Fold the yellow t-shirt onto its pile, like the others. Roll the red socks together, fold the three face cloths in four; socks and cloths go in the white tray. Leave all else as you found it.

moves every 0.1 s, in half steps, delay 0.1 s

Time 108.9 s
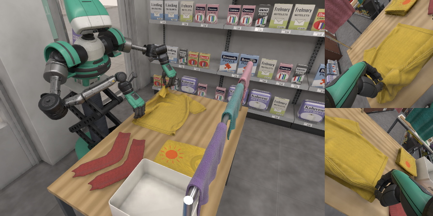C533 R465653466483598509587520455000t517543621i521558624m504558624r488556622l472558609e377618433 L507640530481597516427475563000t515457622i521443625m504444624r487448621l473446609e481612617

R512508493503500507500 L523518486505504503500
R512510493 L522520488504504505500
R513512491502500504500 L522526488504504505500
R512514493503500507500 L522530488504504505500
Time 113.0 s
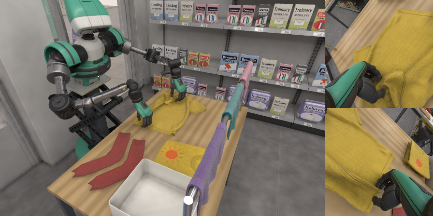C533 R472662462470594516583534456028t514525624i521569626m504569626r488570622l472571609e386620437 L520658522474593527435462566029t515475624i521431625m504431625r487430621l473429609e483616602

R502492501498500499500i500502500m500501500r500501500l501502500 L500492500m500499500
R503484499 L501484498498502499500t500502500i500498500m500498500r500498500l500498500
R506474499498500496500t500498500i500502500m500502500r500502500l500502500 L504472498496504495500
R507466497497500493500 L505466496494504494500t500502500i500498500m500498499r500498500l500498500e505484508
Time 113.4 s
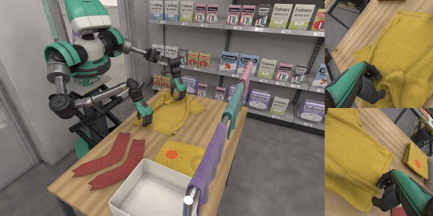C533 R472660462470594515583534456031t515524624i521570626m504570626r488571622l473573609e386620437 L520656522474593527436463567032t515477624i521429625m504429626r487429621l473427609e483616602

R508460498497500491500t500498500i500502500m500502500r500502500l500502500 L509460494493504493500m500499499
R509460497497500491500t500498500 L509460494493506493500t500503500i500498500m500498500r500498500l500498500
R512470496495500492500t500498500i500502500m500502500r500502500l500502500 L510468492493506493500
R513478494495500492500 L513476491490506493500
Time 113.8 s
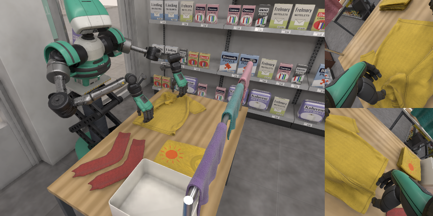C533 R474652461476596513585528455035t515522624i521572626m504572626r488573622l473575609e386618436 L522649521480595523437470571037t514479624i521427625m504427625r487427621l473425609e484613603

R519488493495500492500 L518488488490508493500
R523494491495500490500t500499500 L521498485491508492500
R531500489493500488500e507496500 L527504480489510491500
R538504486493500488500 L533506474488510490500
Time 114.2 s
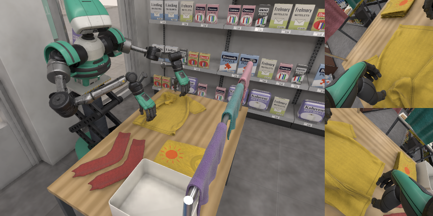C533 R478650460482598509587520455038t515520624i521573626m504574626r488574622l473576609e388617436 L526647518486598517439478576038t514480624i521427625m504427625r487426621l473424609e484613603

R543504485494500487500 L540508471487512491500
R546504484493500486500l500501500 L544508469487512491500i500499500m500499500r500499500l500499500
R547504483493500486500 L545508467487512491500
R545504482493500486500 L542508468487510491500
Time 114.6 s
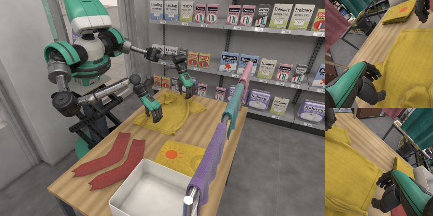C533 R488651456490599504588511454038t515520624i521574626m504574626r488574622l473576609e390617437 L535648511493599510445488582039t514480624i521426625m504426625r487426621l473424609e484614600

R541504484494500487500 L538508470488510492500
R535506487495502490500t500499500m500501499r500501500 L535506475490508493500t501501500
R527504491497500493500 L526504481492506495500
R519502493497500493500i500501500m500501500 L516502489493504496500
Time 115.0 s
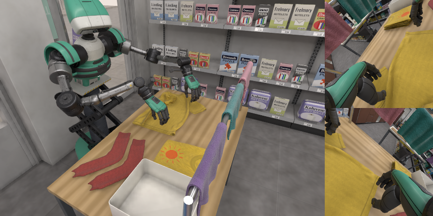C533 R496653453498600501588502453039t515520624i521574626m504574625r488575622l473577609e394618439 L543650505498600502450497586039t515480624i521426625m504426625r487425621l473424609e484614594

L508500495
hold
hold
L500500500
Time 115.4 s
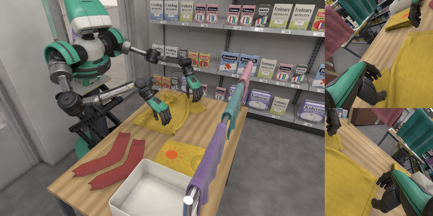C533 R498653452500600500589500453040t515519624i521574626m504575625r488575622l473577609e395618440 L544650504500600500451500587040t515481624i521426625m504426625r487425621l473424609e484614592

R500498500
hold
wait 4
B502500500
B507500500
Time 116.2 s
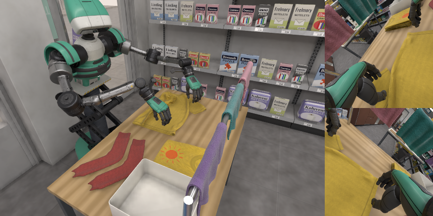C533 R498653452500600500588500453040t515519624i521574626m504575625r488575622l473577609e395618440 L544650504500600500451500587040t515481624i521426625m504426625r487425621l473424609e484614592

B516500500
B524500500
L504504498 B529500500
B529500500
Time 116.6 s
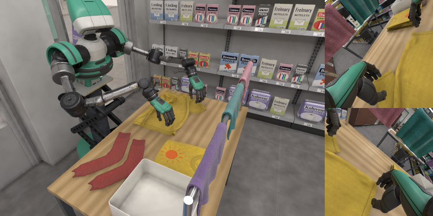C533 R504652449501600500588499453040t515519624i521574626m504575625r488575622l473577609e399618437 L550650501500600500451500587040t515481624i521426625m504426625r487425621l473424609e488614590

B526500500
B521500500
R496494502500500500500 B513500500
hold
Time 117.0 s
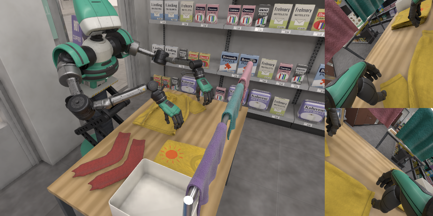C533 R513653444500600500588500453040t515519624i521574626m504575625r488575622l473577609e409618432 L560651496500600500451500587040t515481624i521426625m504426625r487425621l473424609e498614585

hold
hold
hold
hold
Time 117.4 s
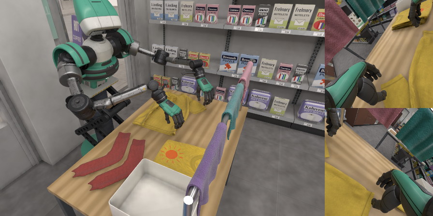C533 R513652444500600500588500453040t515519624i521574626m504575625r488575622l473577609e410618432 L559650496500600500451500587040t515481624i521426625m504426625r487425621l473424609e499614584

hold
hold
hold
R499504502 L500504500
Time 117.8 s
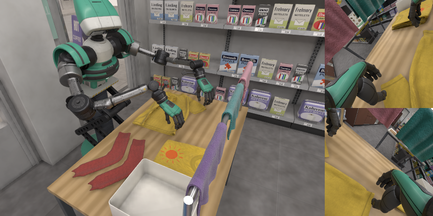C533 R513653444500600500588500453040t515519624i521574626m504575625r488575622l473577609e410618432 L560650496500600500451500587040t515481624i521426625m504426625r487425621l473424609e499614584

R500512500 L500512500
R502522501 L500522500
R502528501 L502526501500502500500
R502534501 L503532499
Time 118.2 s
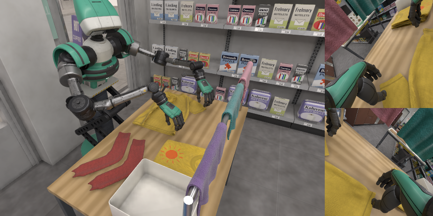C533 R514656444500600500588500453040t515519624i521574626m504575625r488575622l473577609e410619432 L560653496500600500451500587040t515481624i521426625m504426625r487425621l473424609e499615584

R502536501 L504534500
R502536501 L504534500
R502532501 L503530499498502499500
R502524501 L500524500
